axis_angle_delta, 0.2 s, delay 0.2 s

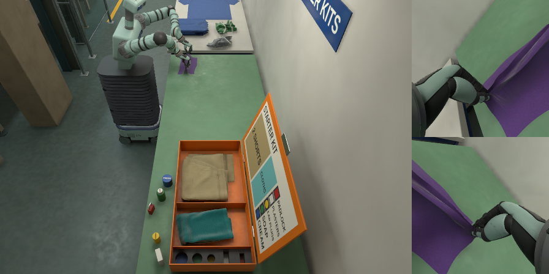R 505 -90 70, 0 0 -100, 100 -5 0, 0, tips 13 32 105, 18 42 105, 3 40 104. L 510 122 65, 0 0 -100, -100 4 0, 0, tips 12 -30 105, 14 -42 105, 4 -41 105. Base. Camera 655 -1917 1238, 0 67 -74, 100 0 0

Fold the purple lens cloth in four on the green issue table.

right position: 0.7 -0.1 5.5; rotation: -0.10 -0.90 0.42 3.5; gripper: 0.0; thumb: 0.7 4.1 -2.7; index: -0.4 -2.8 -1.8; middle: 0.2 -1.2 -0.8
left position: 0.3 0.1 5.7; rotation: -0.02 -0.91 0.41 3.7; thumb: 0.2 -2.1 -0.8; index: 0.2 1.3 -0.5; middle: 0.0 0.5 -0.3
base: 0.0 0.0 0.0
